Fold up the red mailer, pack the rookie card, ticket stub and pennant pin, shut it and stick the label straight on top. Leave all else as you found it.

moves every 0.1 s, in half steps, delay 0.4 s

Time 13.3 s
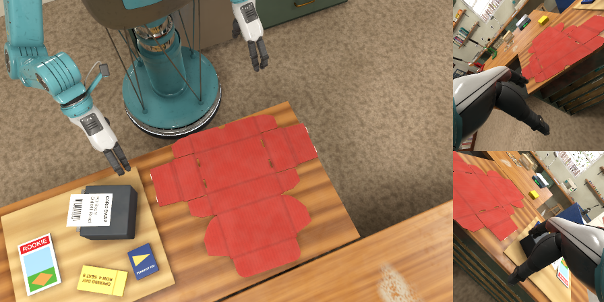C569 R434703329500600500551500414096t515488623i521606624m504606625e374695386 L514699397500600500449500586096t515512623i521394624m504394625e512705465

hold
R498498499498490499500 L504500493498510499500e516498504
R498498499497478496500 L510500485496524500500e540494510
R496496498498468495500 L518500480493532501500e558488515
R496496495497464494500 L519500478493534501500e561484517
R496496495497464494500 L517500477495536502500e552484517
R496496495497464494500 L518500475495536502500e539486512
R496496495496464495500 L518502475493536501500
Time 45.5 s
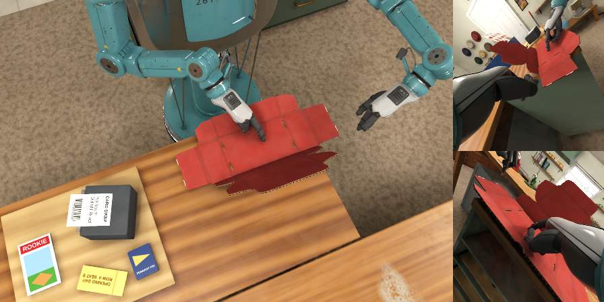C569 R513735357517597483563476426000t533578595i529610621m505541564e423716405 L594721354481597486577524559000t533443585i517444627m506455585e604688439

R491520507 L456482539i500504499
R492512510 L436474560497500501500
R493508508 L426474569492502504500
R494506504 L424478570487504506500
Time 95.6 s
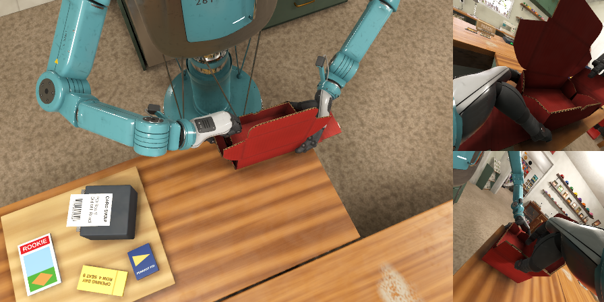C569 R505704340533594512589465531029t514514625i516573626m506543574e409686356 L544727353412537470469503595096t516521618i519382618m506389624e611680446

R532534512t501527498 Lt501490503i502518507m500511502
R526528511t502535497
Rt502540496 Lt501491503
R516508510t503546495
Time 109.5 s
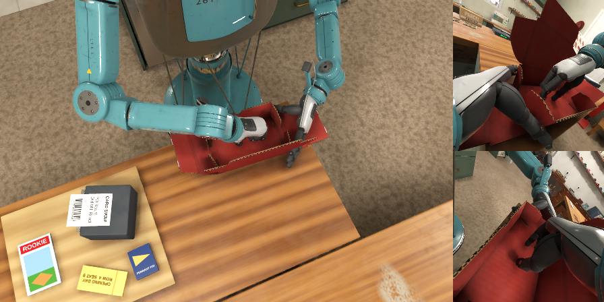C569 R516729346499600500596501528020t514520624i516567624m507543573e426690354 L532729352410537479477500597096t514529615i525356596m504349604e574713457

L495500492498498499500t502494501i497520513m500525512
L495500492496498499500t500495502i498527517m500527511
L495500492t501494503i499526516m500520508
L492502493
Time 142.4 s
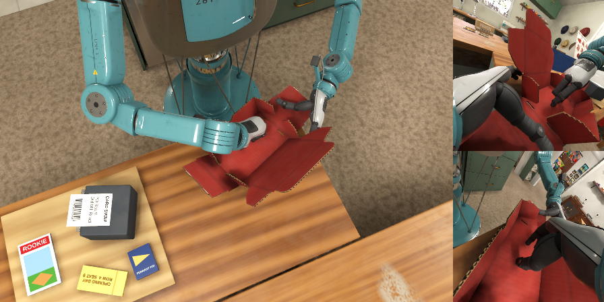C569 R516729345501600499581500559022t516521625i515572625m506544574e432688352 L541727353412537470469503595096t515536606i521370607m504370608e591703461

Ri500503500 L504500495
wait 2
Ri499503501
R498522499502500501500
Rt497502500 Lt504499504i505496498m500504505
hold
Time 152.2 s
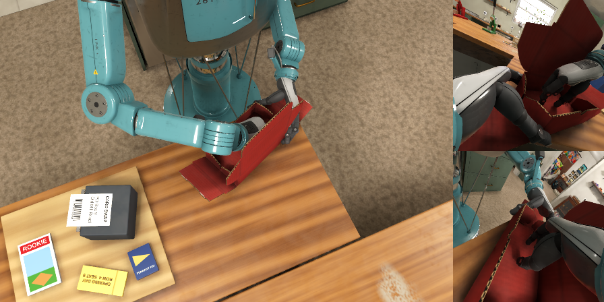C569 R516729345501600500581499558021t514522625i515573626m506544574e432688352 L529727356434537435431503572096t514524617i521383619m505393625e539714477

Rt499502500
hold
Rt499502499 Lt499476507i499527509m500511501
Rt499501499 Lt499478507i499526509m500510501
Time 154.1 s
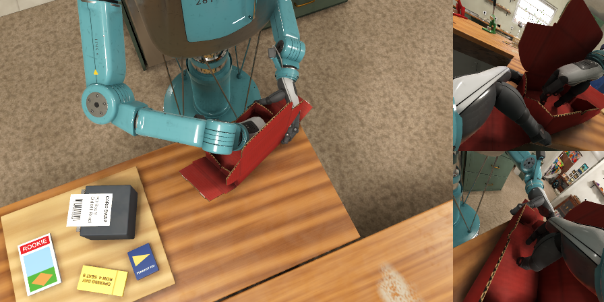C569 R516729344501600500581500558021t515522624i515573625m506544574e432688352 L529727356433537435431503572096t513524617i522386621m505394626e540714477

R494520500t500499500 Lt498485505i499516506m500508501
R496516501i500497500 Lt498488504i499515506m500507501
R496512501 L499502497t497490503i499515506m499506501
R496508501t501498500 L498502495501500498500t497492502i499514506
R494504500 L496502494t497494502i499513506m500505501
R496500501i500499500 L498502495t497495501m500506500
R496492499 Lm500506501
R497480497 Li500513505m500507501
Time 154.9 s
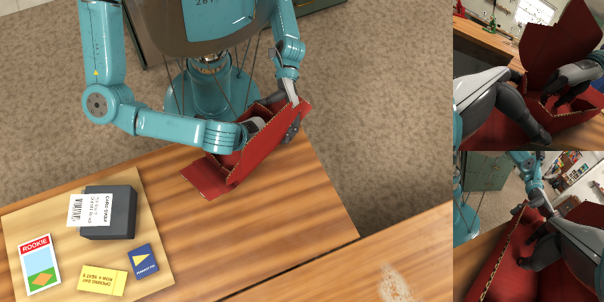C569 R516729345501600500581499559020t514522624i515571625m506544574e432688352 L529727356433537435431503572096t513524617i522384620m505393626e539714477

R495478496t500501500i500502500 L500502500t496494501i499514506m500508501
R497488497 Lt496490503i499517507m499511501
Lt496490503i499518507
Lt496491503
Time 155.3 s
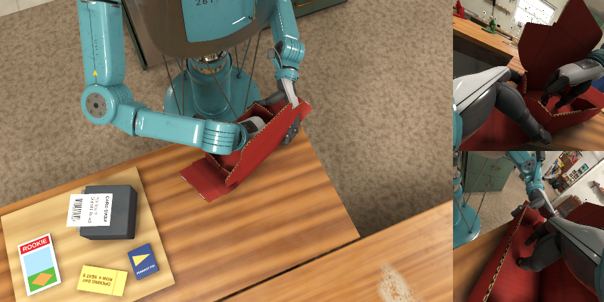C569 R515727344500600500581500559021t515520624i516570625m506544574e432687351 L529728355434537435431503572096t514523617i522384620m505392625e539715476

Li499518507
R500498500
R497474501
R495446502501502498500
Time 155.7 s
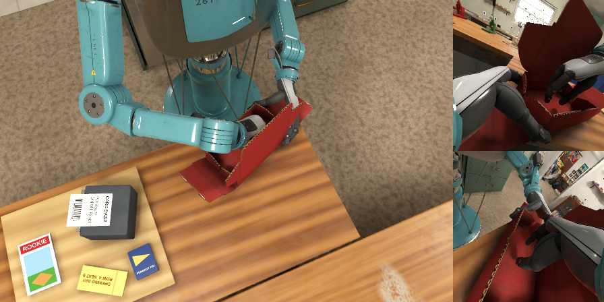C569 R515725344500600500581500559021t516521624i516572625m506544574e431687351 L529727355434537435431503572096t514523617i522384619m505393625e539715476

R490430498502504494500
R482430491506508489500 L500502500
R473434482507510488500 L505502498500506500500
R466438475507510488500 L510502495500512500500
R460444471507508488500 L515502493501514498500
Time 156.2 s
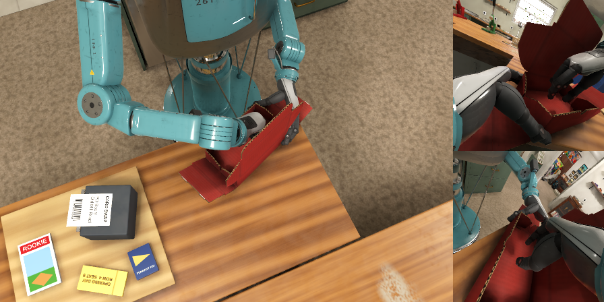C569 R514718344502600500582499558021t516521624i516572625m506544574e430684349 L529727355434537435431503572096t514524617i522384620m505393625e539715476

R450452467509510486500 L515502493501514498500t495490503m500511502
R442466466509510486500 L515502493500516500500
R435478468507510488500 L515502493500516500500
R432492471507508488500 L515502493500514500500t495491502i500516506m500509501
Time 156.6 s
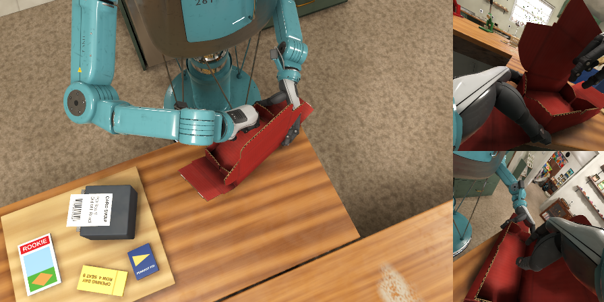C569 R509704340510599504585489552021t516521624i516572625m506544574e422681348 L530727355430537439435503576096t514524617i522384620m505393625e548715475

R429500472507508488500 L515502493500514500500t495493502i500515506m500508501
R429506474507510488500 L513502492500516500500i500514506
R430510477507510488500 L515502493501516498500t495491502i499516506m500511501
R431516479509510488500 L515502493498516499500t495491502
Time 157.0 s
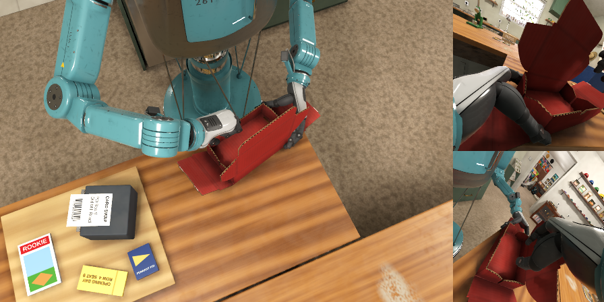C569 R497697333520598509587478545021t516521624i516572625m506544574e410680351 L533727353424537446443503582096t513524617i522384620m505393626e562714471

R431518479509510488500 L515502493498516499500t495493502i499516507m499509501
R434518483 L515502493500516500500m499508501
R438522484501502496500e467488520 L515502493500514500500
R450532486 L515502493498514499500
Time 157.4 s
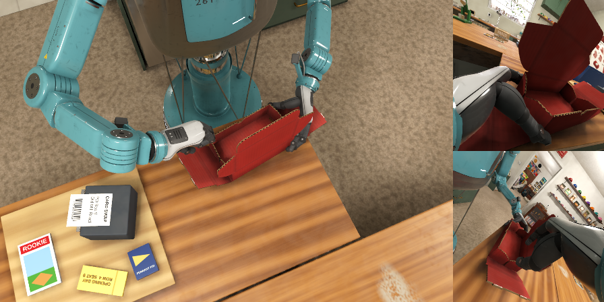C569 R482698328530595512587467538021t516521624i516572625m506544574e398680358 L536728352419537455453503588096t513524617i522383619m506393626e577710466

R464544487 L515502493499514497500t496493502i499514506e558458463
R486556493 L512502496501510498500t496494502i499513506m500507501e539472476
R502564501 Le516488491
R506546502 L500502500t496495501i500513505
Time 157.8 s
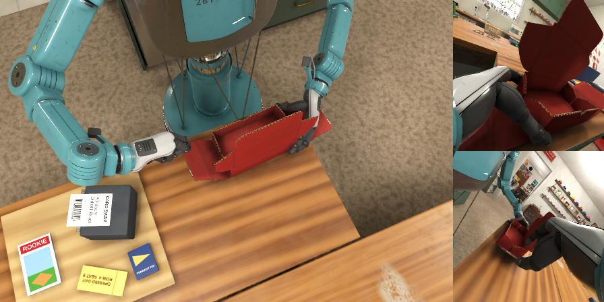C569 R469702324536592513586462533021t516521624i516572625m506544574e391679363 L539728351414537464462503592096t513524617i522384620m505393626e591703460

R502518501 Li500511505
hold
Lt496494502i499512505m499508501
Lt496491503i499517507m499510501
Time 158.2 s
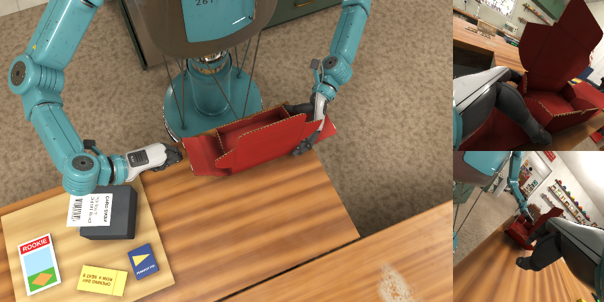C569 R467714323536592514586462533021t516521624i516572625m506544574e392682364 L541728351413537468467503594096t514524617i522385620m506393626e596699457

R508506503
R523520506 Lt496491502i499516506
R538516512 Lt496493502i499515506m499508501
R547488517 Lt496494502i499514506m499507501
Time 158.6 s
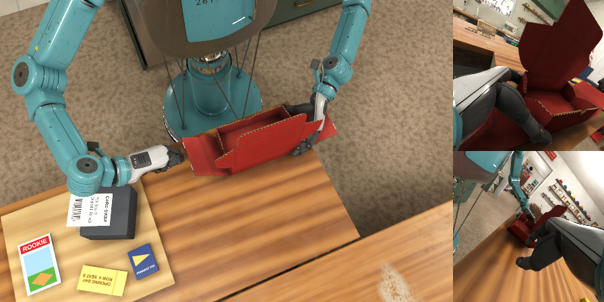C569 R467715323536592513586462533021t516521624i516572625m506544574e392682364 L541728351413538468467503594096t514524617i522384620m506393626e596699456

R555466520i499501500 Lt495493502i499516507m499508501
R560466522 Lt495492502m499509501
R564476523 Lt496493502i499514506m499508501
R565486521 Lt496494502i499513506m499507501
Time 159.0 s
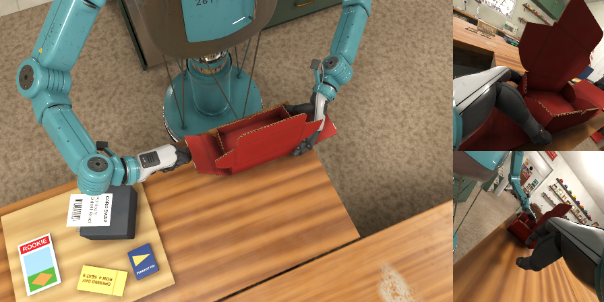C569 R475715326536592513586462533021t516521624i516572625m506544574e395685364 L541728351413537468467503594096t514524617i522384620m506393626e596699457

R559494519 Lt495492502i499515506m499509501
R549498518i500501500 Lt495491502
R534502512 L497502501t495492502i500514506
R517502506
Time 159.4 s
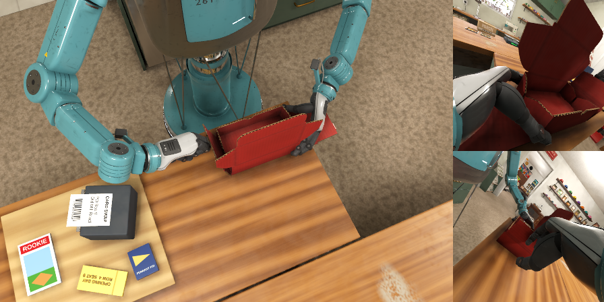C569 R486711331535593513586462533021t516521624i515572625m506544574e400686361 L541728351413537468467503594096t514524617i522384620m505393626e596699456

Lt495492502i499516506m500510501
Ri500503500
Ri500504500
R502502501
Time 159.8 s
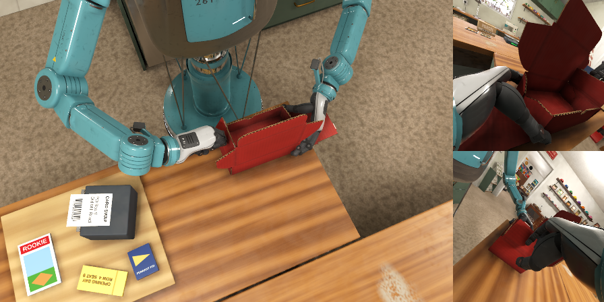C569 R493711333535593513586462533021t516521624i515570625m506544574e404688360 L541728351413537468467503594096t514523617i522383619m505393626e596699457

R515506505i499505501
R530512511500502500500 Lt495493502m499509501
R532518512501502498500
R526524509502500494500i499506501
R520526509500500500500i499507501
R520524509497500508500i499508501 Lt496493502i500516507m500507501
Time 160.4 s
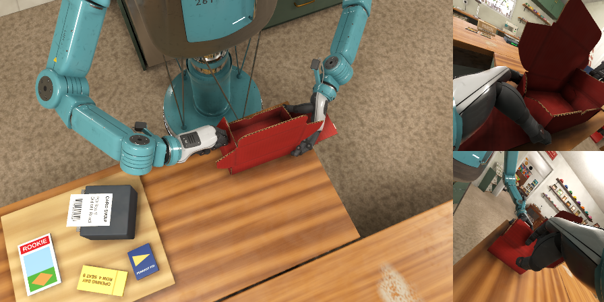C569 R495711334536592513586462533021t516521624i516570625m506544574e405689360 L541728351413538468467503594096t514523617i522382619m506393626e596699457

R515516505 Lt497494502i500515507m499506501
R506510502499500504500 Lt497495501i500514506
Lt497494502m499508501
Ri500500501 Lt497491503i500516507m499510501
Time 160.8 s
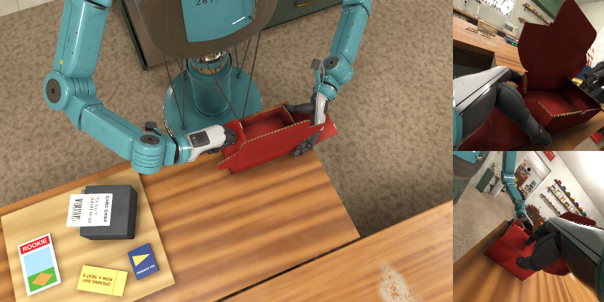C569 R500715336537592513586461532022t516521624i515573625m506544574e408691361 L542727351413537468467503594096t513524617i522383619m505393626e596699457

R500504500499500502500i500499500
Ri500498500 Lt498494502i500507503m500505500
Ri500497500 Lt500499500i500501501m500500501
Ri500497500 Li500501501m500499500
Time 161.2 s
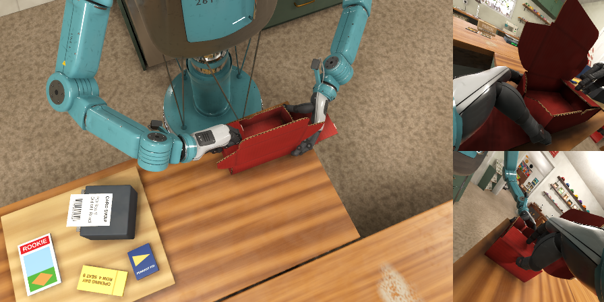C569 R501716337535593513587463533024t516521624i515577626m506544574e409691361 L542728351413538468467503594096t514524617i522383619m505393626e596699457

Ri501496500
R500506500497500508500i501496499 Lm500502500
R504512501493500519500i501495499 Lt497499500
R506516502492500527500 Lt496499500
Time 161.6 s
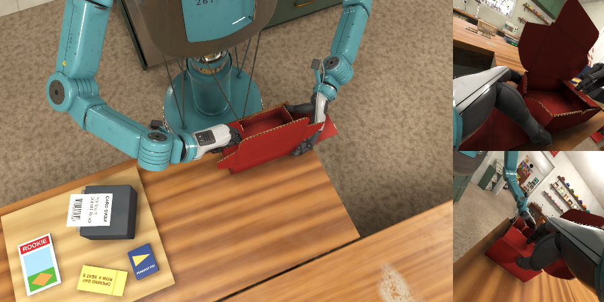C569 R501716337535593513587463533023t516521624i514576626m506544574e409691361 L542728351413538469467503594096t515524617i522381618m506391626e596699457

R508518503491500531500i500496499 Li500504502
R508520503488500532500i500496499 Lt500499501i499513506m498504500
R508520503488500532500i500497500 Lt501495502i499514506m498505500
R506520502489500530500t499500500 Lt501494502
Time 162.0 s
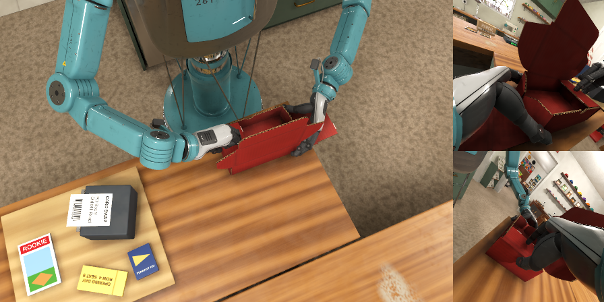C569 R502718337527596510590472534022t516521624i515574625m506544574e410690358 L541728351413538469467503594096t515524617i522381618m506391625e596699457

R504520501489500530500i500500501 Li499511504
R504518501491500524500 Lm500505501
R503510499495500515500 Lt499496502
Ri500501500e502492494
